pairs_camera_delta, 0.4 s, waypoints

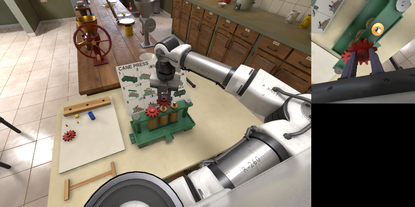R 37 -23 594, 0 66 75, 97 17 -15, 27. Base. Head -22 49. Camera 684, 0 -66 -75

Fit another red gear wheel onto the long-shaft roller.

position x=+0 y=+7 z=+7 grip=-27 | base forward=+0 left=+0 turn_left=+0.0
